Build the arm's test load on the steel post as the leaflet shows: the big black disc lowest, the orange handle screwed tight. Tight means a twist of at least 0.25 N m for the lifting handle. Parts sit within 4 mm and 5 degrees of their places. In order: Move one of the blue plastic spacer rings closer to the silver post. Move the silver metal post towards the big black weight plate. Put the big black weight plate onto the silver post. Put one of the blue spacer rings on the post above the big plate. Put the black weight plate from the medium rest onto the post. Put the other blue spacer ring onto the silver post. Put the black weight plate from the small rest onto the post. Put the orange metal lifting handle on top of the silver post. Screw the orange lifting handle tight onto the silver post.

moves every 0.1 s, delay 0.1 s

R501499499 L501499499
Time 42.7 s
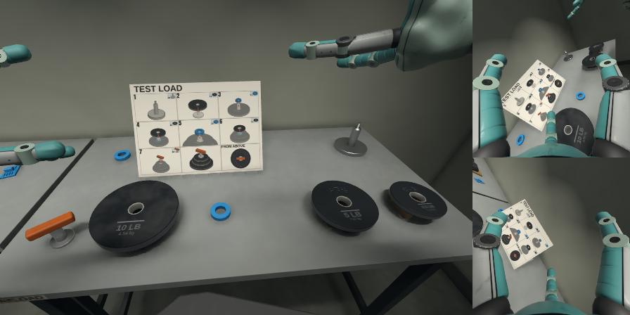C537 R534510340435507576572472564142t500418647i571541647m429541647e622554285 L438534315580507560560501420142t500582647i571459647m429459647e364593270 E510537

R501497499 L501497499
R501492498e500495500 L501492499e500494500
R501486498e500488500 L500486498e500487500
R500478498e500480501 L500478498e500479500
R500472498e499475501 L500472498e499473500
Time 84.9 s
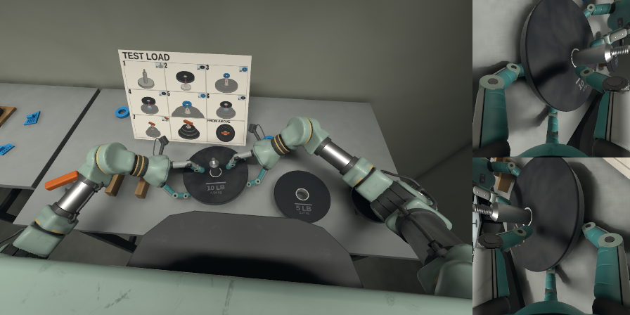C557 R502653340425565487565576511074t500456646i540522647m460522647e590613291 L463653333574566512565425512082t500550647i543479647m456479648e387621262 E505556

R537482528500507500500 L478466494500500498500i499500499m503503499
R537480536499509502500i501500500m500499500 L479457495500500496500i501496500m499495500
R539478543499511503500 L479449496500500494500m498493500
R541478545499512504500 L480447496501500494500e483482499
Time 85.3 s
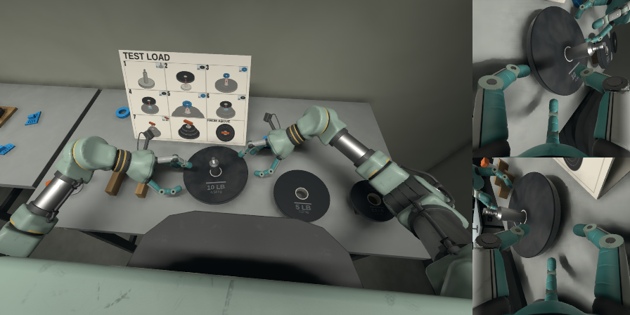C556 R513647349424565493565576507078t500453646i540525646m459524646e595609293 L455643333576564513563423511079t500550647i542478646m459482647e380616262 E505556

R542484544500513503500i500499500 L483451495501500494500m498496500
R541491541500513503500 L487459496501500495500
R537498535500511503500 L491471496
R531503529500509503500 L495483498
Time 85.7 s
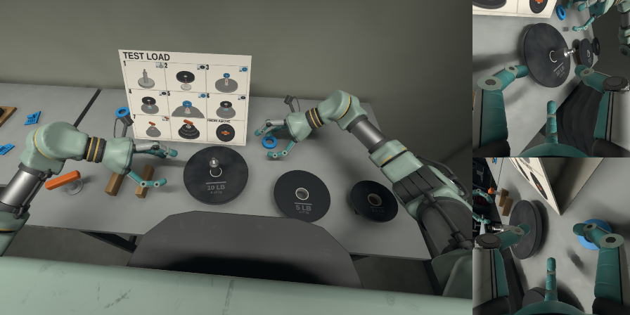C556 R529642365421562504562579496078t500453646i541524646m459524646e598603296 L448625331580558514558419510083t500550647i543476646m457475647e374609260 E505556

R522504519501506502500 L498493499500501499500
R512503510 L500497499
hold
hold
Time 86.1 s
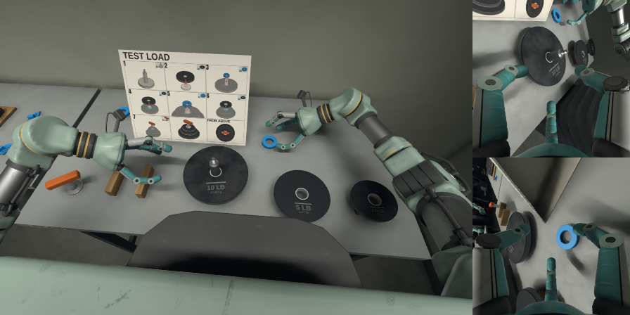C556 R535643372420560510559580492078t500453646i541523646m459524646e597602297 L447623331581558514557418510084t500550647i543476646m457475647e374608260 E505556

hold
R499501499
R497504499
R495508499
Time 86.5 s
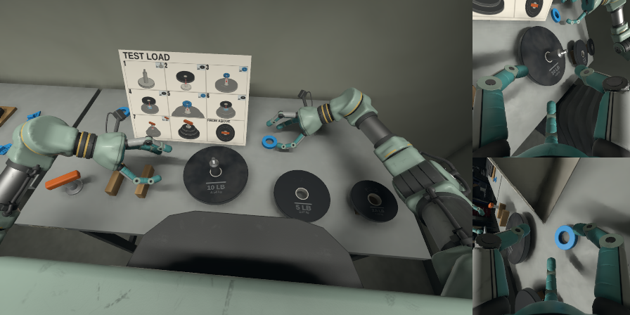C556 R535643372420560510559580492078t500453646i541523646m459524646e596602297 L447623331581557513557418510084t500550647i543476646m457475647e374609261 E505556

R493511499
R492513499
R490514499
R490514500
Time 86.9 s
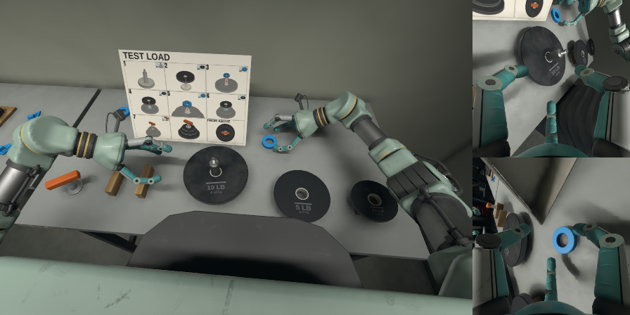C556 R533648372420560510559580492078t500453646i541523646m459524646e594604298 L447623331581557513557418510084t500550647i543476646m457475647e374609261 E505556

R491513500
R493511500
R494508499
R497504499
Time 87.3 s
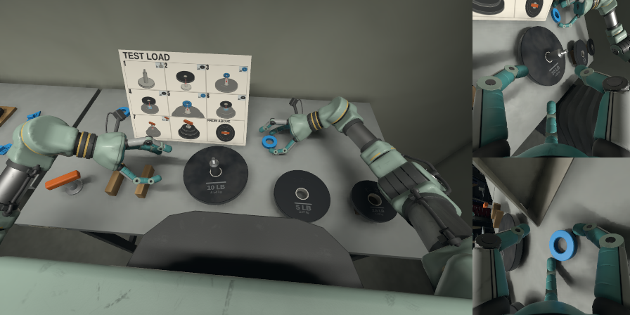C556 R530652373420560510559580493078t500453646i541523646m459524646e591605298 L447623331581557513557418510084t500550647i543476646m457475647e374609261 E505556

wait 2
Ri500501500
Ri500502500
hold
Ri490496501m510496501
hold
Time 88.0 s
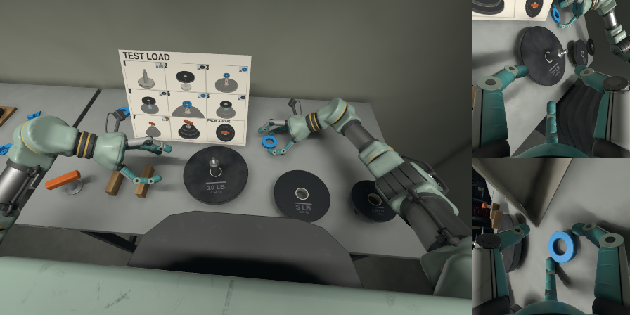C556 R529653373421560510559580492077t500453646i541522646m459522646e590605299 L447623331581557513557418510084t500550647i543476646m457475647e374609261 E505556

Ri492496501m508497501
Ri495498500m505498500
hold
Ri496500500
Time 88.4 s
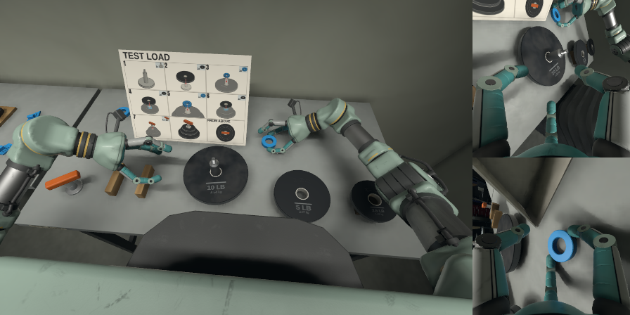C556 R529653373421560510559580492067t500453646i534519648m466519648e590605298 L447623331581557513557418510084t500550647i543476646m457475647e374609261 E505556

hold
hold
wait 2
R501496499
R500492498
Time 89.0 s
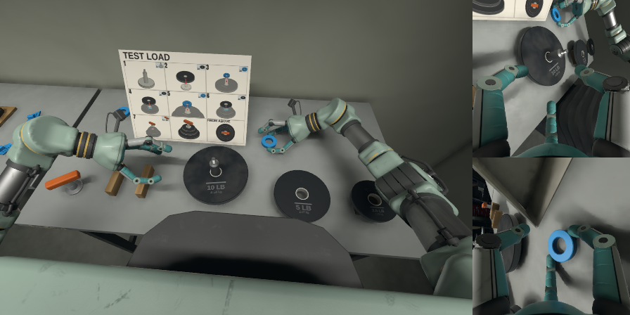C556 R529653373421560510559580492067t500453646i534519648m466519648e590605298 L447623331581557513557418510084t500550647i543476646m457475647e374609261 E505556

R498484495
R495477492e507500496
R490469486
R485462481
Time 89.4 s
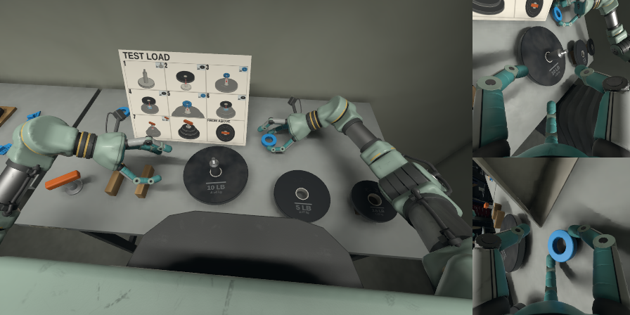C556 R528648372421560510560580492067t500453646i534519648m466519648e593605297 L447623331581557513557418510084t500550647i543476646m457475647e374609260 E505556

R479456474
R476452470500499500500
R473450468
R473450468
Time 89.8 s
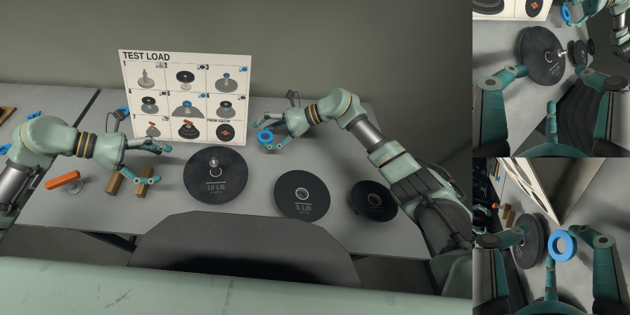C556 R522636365421560510560580492067t500453646i534519648m466519648e597605294 L447623331581557513557418510084t500550647i543476646m457475647e374608261 E505556

R470453468
R468459468499499501500e496498504
R462468467e488502506
R456477468500498501500e482506508
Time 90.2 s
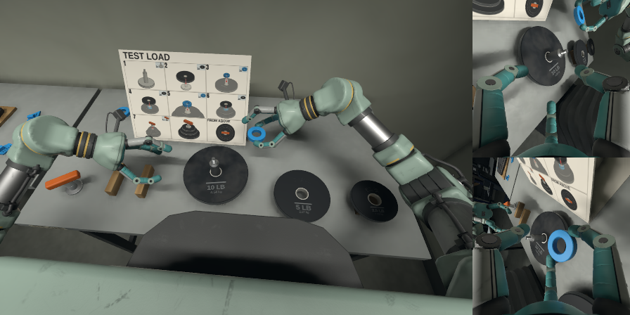C556 R513621355421560510560580493067t500453646i534519648m466519648e600603294 L447623331581557513557418510084t500550647i543476646m457475647e374608261 E505556

R451487468500498500500e476509509
R448494469
R449500471
R453504473500499501500
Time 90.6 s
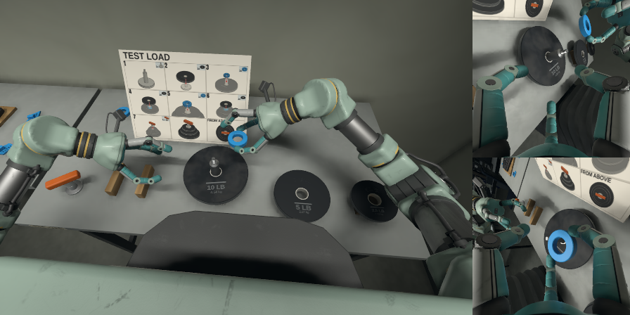C556 R495616344421560508560580494067t500453646i534519648m466519648e591606298 L447623331581557513557418510084t500550647i543476646m457475647e374609261 E505556

R462507478
R472507483
R484505490
hold
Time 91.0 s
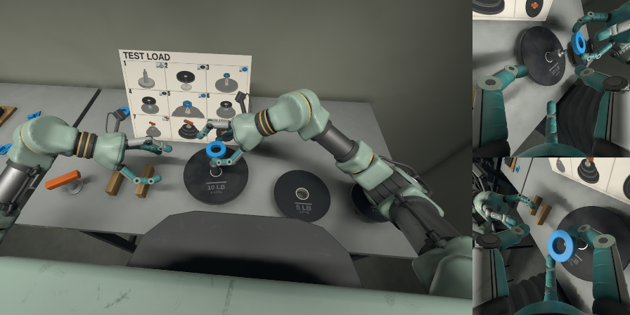C556 R482618338420560507559580494067t500453646i534519648m466519648e584610298 L448623331581557513557418510084t500550647i543476646m457475647e374609261 E505556

R499500497
hold
hold
hold
R501501499
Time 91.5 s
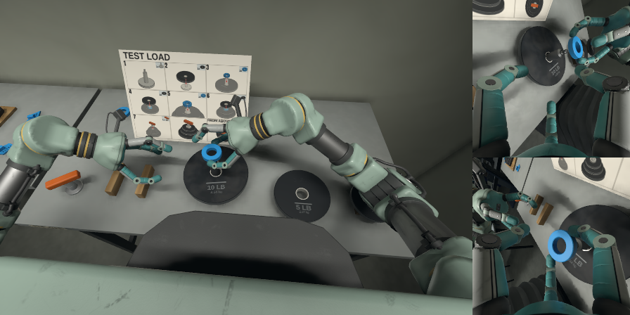C556 R481619337420560507559580494067t500453646i534519648m466519648e583610298 L447623331581557513557418510084t500550647i543476646m457475647e374609261 E505556

R502503499
R503508499
R503511498
R502515498
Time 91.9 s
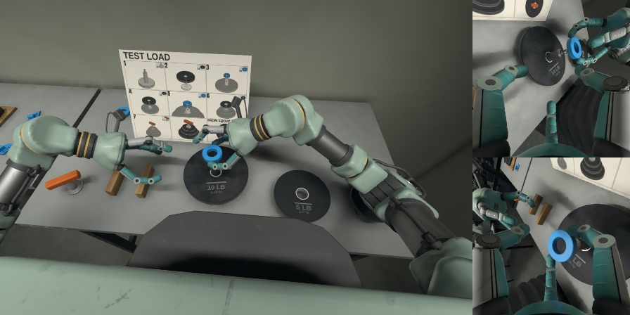C556 R482621337420560507559580494067t500453646i534519648m466519648e584611297 L447623331581557513557418510084t500550647i543476646m457475647e374609261 E505556

R501518499
R501520499500500499500
R501521499
R501522499
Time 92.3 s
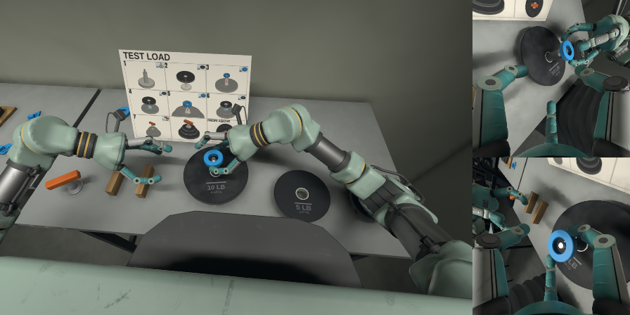C556 R482628337420560507560580494067t500453646i534519648m466519648e584614295 L447623331581557513557418510084t500550647i543476646m457475647e374609261 E505556

R501524499
R501526499
R501526498
R501525498e495513488
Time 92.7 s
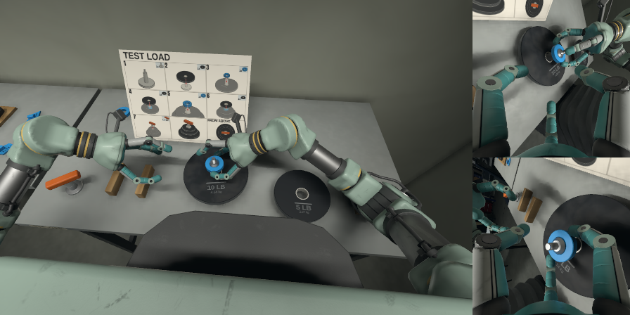C556 R482636337421560507560580494067t500453646i534519648m466519648e583617291 L447623331581557513557418510084t500550647i543476646m457475647e374609261 E505556

R501521499e495511490
R501515499
R501509499
R501505499
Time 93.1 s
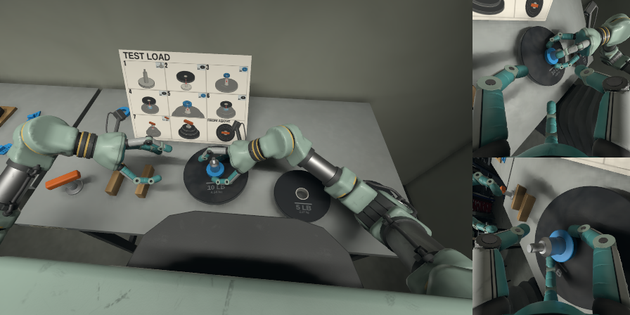C556 R482643337421560507560580494067t500453646i535519648m466519648e582620289 L447623331581557513557418510084t500550647i543476646m457475647e374609261 E505556

hold
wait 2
R501498499i497500500m503499500
R501497499i499500500m501500500
R501496499t500499500i501500500m499500500
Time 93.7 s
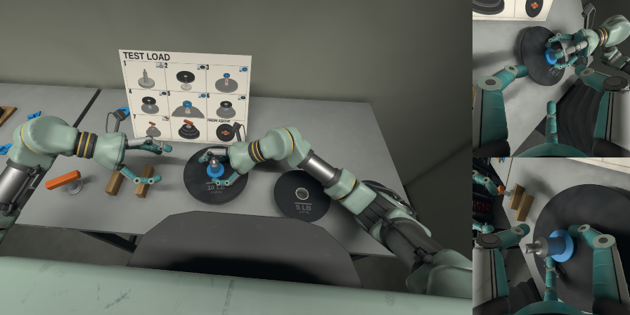C556 R482643337421560507560580494067t500453646i535519648m466519648e582620288 L447623331581557513557418510084t500550647i543476646m457475647e374609261 E505556

R501495499t500497500i502501500m498501500
R501495499t500496500i503502500m497502500
R501494499t500495500i504503500m496503500
R500493499t500489500i513508499m487508499
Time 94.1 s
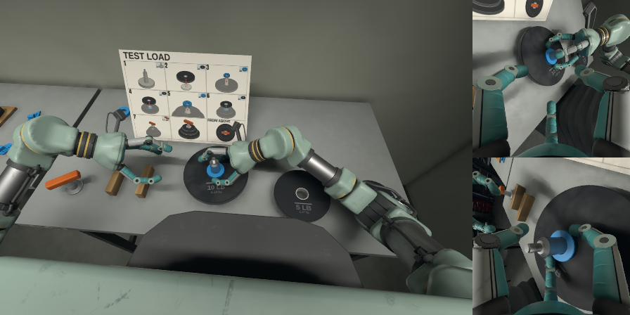C556 R482642337421560507560580494073t500450646i537521648m463520648e582620289 L447623331581557513557418510084t500550647i543476646m457475647e374609261 E505556

R500491499t500483500i518511498m481512499
R500490499t500478500i523513498m477514498
R501488499t500485500i517510499m483510499
R501486499t500491500
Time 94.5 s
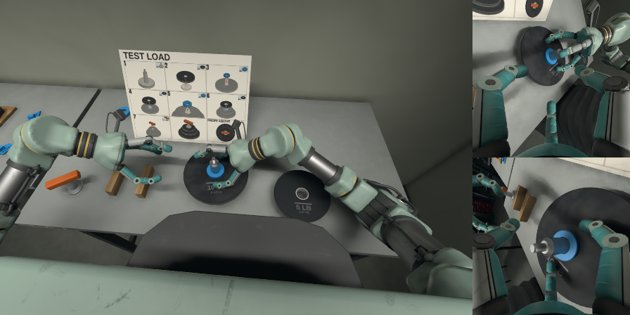C556 R482640337421560507560580494119t500430647i557533647m443533647e582619290 L447623331581557513557418510084t500550647i543476646m457475647e374609261 E505556

R501485499t500499500
R501489498m499501500
R501493498t500502500
hold
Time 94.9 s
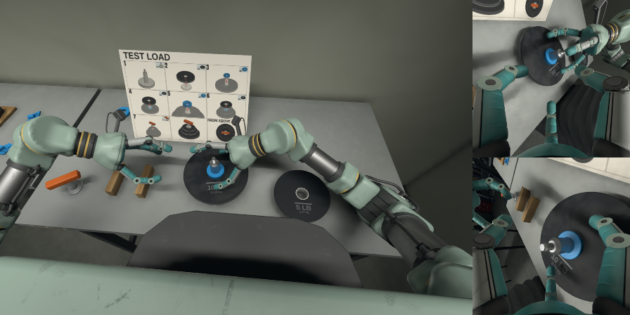C556 R482636337421560507560580494130t500426647i563536647m437536647e583618291 L447623331581557513557418510084t500550647i543476646m457475647e374609261 E505556

hold
hold
R509493497t500504500i497499500m503498500 L506497498t500496500i496502500m504502500
R518486495t500512500i490495500m510494500 L512496497t500489500i491505500m509506500
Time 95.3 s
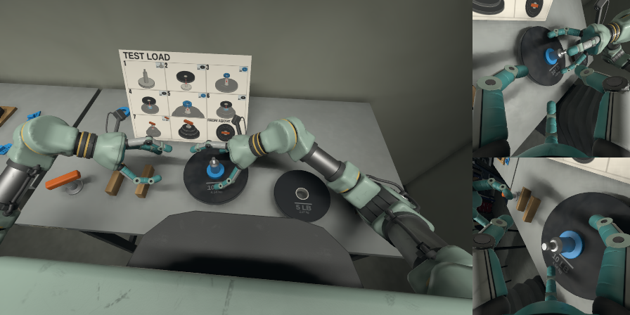C556 R482636337421560507560580494130t500427647i563536647m437536647e583618291 L447623331581557513557418510083t500550647i543476646m457475647e374609261 E505556

R532476492i490495500m510494500 L521493496500502501500t500493499i491505499m509505499
R542468489500500499500t500508500i491494500m510494500 L528491495t500498500i498501500m502501500
R552463486t500505500i491494500m510494500 L534490494500503502500t500497500i497502500m503502500
R557461484500500498500t500504500i490494500m510494500 L537489493500503502500t500487498i486508497m514508497e515509523
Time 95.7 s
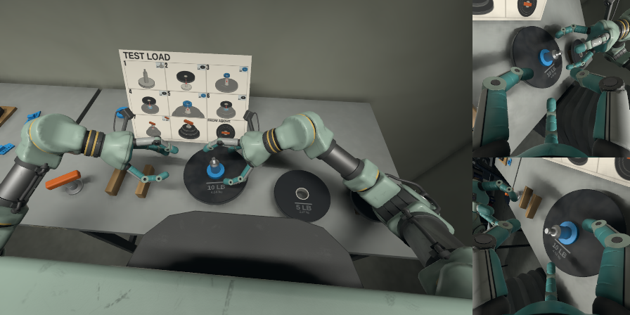C556 R494627334421561508561579494102t500439647i551529647m450529647e594613289 L455621330580558512558419509068t500543647i536480646m464479646e376610265 E505556

R561466483t500505500i490495500m510494500 L538489493500504502500t500497500i498501500m502501500e517509526
R563472483500499498500t500507500i490494500m510494500 L538489493500504501500t500494499i493504499m508504499e519509527
R566482482t500508500i490494500m510494500 L538490493500504501500t500504501i506496502m494497502e520508528
R568489481499499498500t500509500i495497500m505498500 L538491493500504501500m496498501e521508528
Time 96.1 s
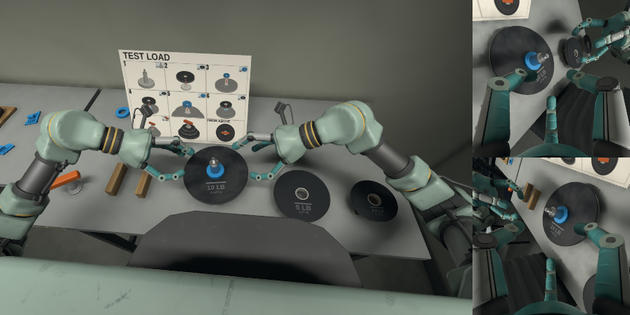C556 R514617329422563508562578494079t500447647i539523647m461522647e611604282 L467618328580560508560420506052t500535646i529484646m471483646e382613273 E505556

R570496481t500508500i495498500m505498500 L539494493500504502500t500504501i505497501e523508528
R570500481499500498500t500511500i497498500 L539496493500504502500e525508527
R569508482500500498500t500505499i490494498m510494498 L539497493500503502500e526508526
R566515482500500498500t500502500i498499500m501499500 L538498493500503502500e527508526
